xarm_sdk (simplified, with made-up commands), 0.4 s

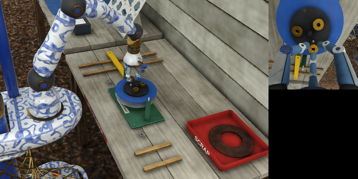R 494 40 161, -1 0 -100, -96 27 1, 22, tips 0 -19 146, 17 10 146, -16 9 146. Base. Camera -40 -1127 1063, 34 72 -61, 92 -39 6
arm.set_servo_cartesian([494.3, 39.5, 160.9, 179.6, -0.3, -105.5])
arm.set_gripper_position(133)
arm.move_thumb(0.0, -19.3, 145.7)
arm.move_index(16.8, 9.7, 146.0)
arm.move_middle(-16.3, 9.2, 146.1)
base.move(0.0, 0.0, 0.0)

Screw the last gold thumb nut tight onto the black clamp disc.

arm.set_servo_cartesian([494.5, 40.6, 156.7, 180.1, -0.2, -103.0])
arm.set_gripper_position(45)
arm.move_thumb(0.0, -7.5, 140.8)
arm.move_index(1.5, 0.3, 137.7)
arm.move_middle(-0.5, 0.9, 137.9)
base.move(0.1, 0.0, 0.0)
